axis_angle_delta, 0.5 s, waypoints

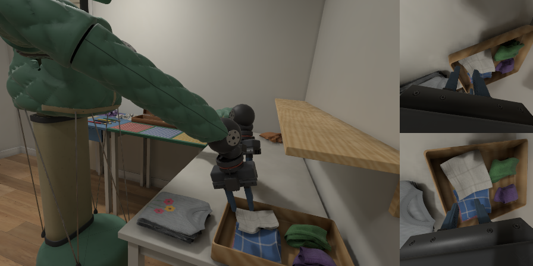R 903 -323 886, 32 15 -94, 95 1 33, 36. L 886 -174 903, 20 -36 -91, 83 -43 35, 30. Base. Camera 931 -849 1213, -29 92 -25, 94 32 8

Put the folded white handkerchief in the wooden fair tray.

right position: -0.1 -0.3 0.4; rotation: -0.46 0.70 -0.55 1.4
left position: 0.1 0.6 0.8; rotation: 0.33 0.71 -0.63 1.2
base: 0.0 0.0 0.0
